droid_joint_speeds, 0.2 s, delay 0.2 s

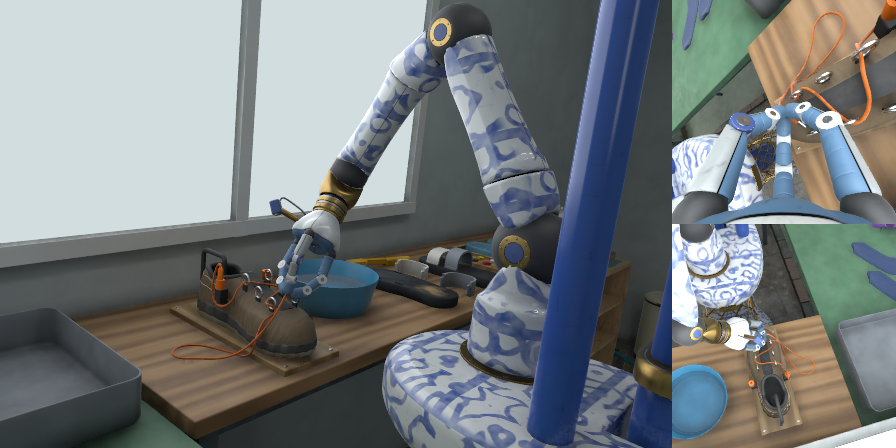R joints 3 25 -2 120 47 61 25, 413 131 120, -15 64 -75, 40 -66 -64, 0, tips 0 -5 147, 8 4 147, -9 4 146. Torso joints 499. Base. Camera -271 763 431, 67 -72 -20, -71 -69 9

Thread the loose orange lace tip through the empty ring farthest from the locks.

[0.09, -0.23, -0.01, 0.44, 0.55, -0.56, -0.16, 1.00, 0.000, 0.000, 0.000, 0.000, 0.000, 0.000, 0.000, 0.000, 0.000, 0.000, 0.000, 0.000, 0.00]
